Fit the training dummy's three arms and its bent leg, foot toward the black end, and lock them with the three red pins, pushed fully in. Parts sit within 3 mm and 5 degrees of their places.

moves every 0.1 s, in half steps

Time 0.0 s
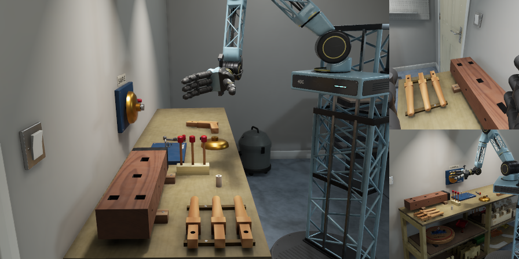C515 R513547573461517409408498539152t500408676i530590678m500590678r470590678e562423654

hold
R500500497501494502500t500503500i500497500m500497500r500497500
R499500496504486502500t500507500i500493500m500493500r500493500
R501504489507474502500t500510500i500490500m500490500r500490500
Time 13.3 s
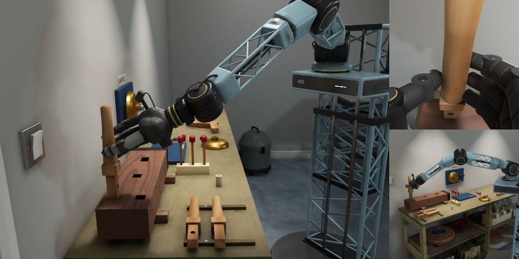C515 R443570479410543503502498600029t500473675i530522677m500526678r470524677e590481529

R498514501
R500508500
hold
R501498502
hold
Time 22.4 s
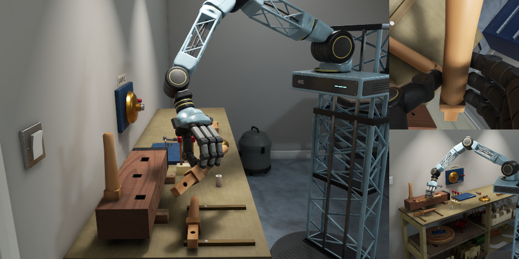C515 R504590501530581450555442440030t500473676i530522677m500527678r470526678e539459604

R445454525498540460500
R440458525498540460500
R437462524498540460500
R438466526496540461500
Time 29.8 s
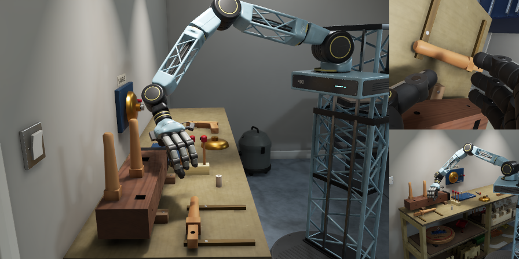C515 R489602518535574443529433432047t500464676i530534678m500534678r470534679e530475616

R527516454502460540500
R525516455501460541500
R522516455502458543500
R518516456502458543500
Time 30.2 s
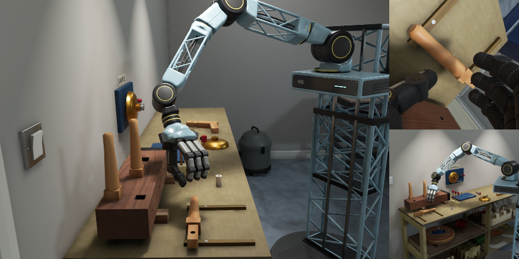C515 R493606509528583452563446444047t500464676i530534678m500534678r470534679e533472606

R516516457502460540500e525480445
R515516462502460540500
R513516463502458543500
R510518468502458543500
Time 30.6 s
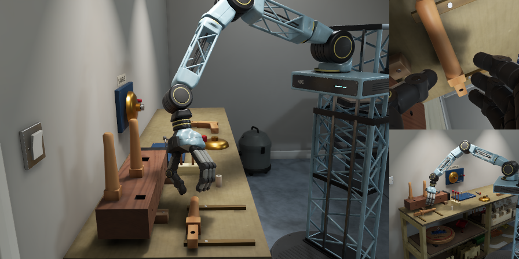C515 R497610500513591461593474472047t500464676i530534678m500534678r470534679e538468595

R509518474502460540500
R507518481500466534500
R505516488500474528500
R500516494500484518500
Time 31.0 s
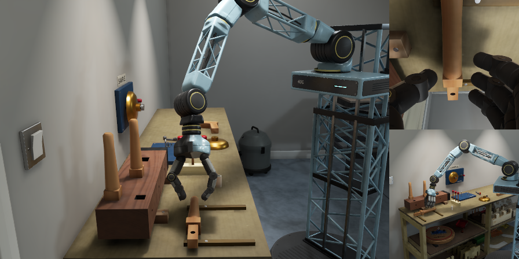C515 R497614496501593463600498495047t500464676i530534678m500534678r470534679e541466589

R499514496501492510500
R499510498
R502504499
R501500502500500500500
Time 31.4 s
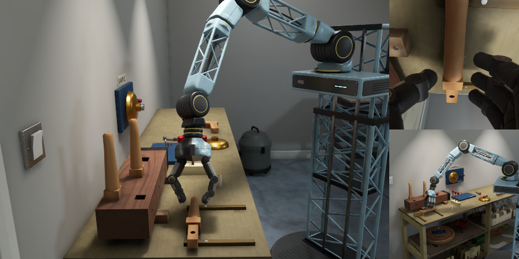C515 R497616496499593463600500497047t500464676i530534678m500534678r470534679e542467587

hold
R500502500
R499514496
R499530493
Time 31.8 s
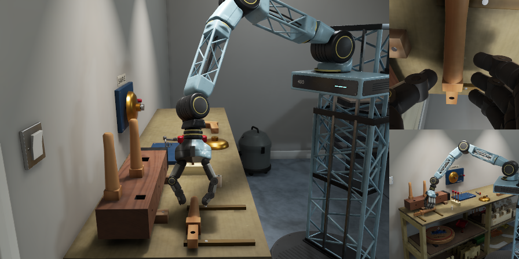C515 R497618495499593463600500498047t500464676i530534678m500534678r470534679e541468587

R497546490
R498552488
R501544492
R500530494
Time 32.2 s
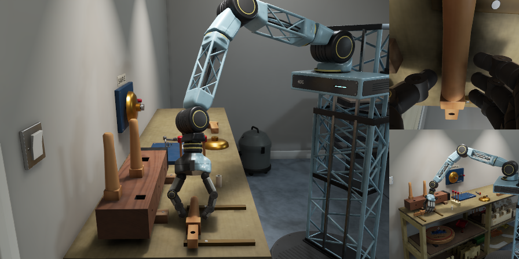C515 R497628493499593463600500498047t500464676i530534678m500534678r470534679e540477584

R500514497
hold
hold
hold
Rt500503500i500497500m500496499r500495499
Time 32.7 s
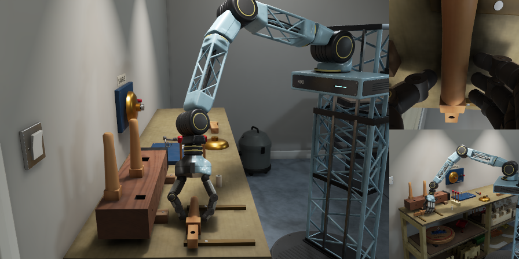C515 R497629493499593463600500498046t500464676i530534678m500534678r470534679e539478583

Rt500507500i500493500m500492499r500492499
Rt500510500i500490500m500489500r500489500
Rt500511500i500489500m500490500r500494500
Rt500501500i500495500m500500501r500501500
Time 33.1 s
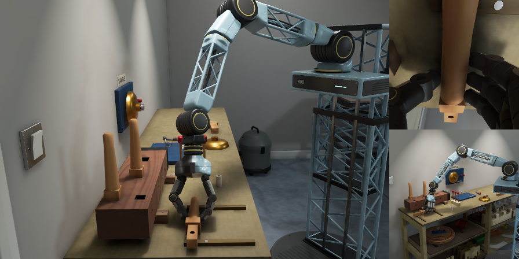C515 R497629493499593463600500498032t500471676i530523678m500527679r470526679e539478583

Rt500499499i500496500
Rt500512496i500496499m500492498r500492498
Rt500525491i500491497m500485495r500485496
Rt500534485i500486494m500481493r500481494
Rt500532486
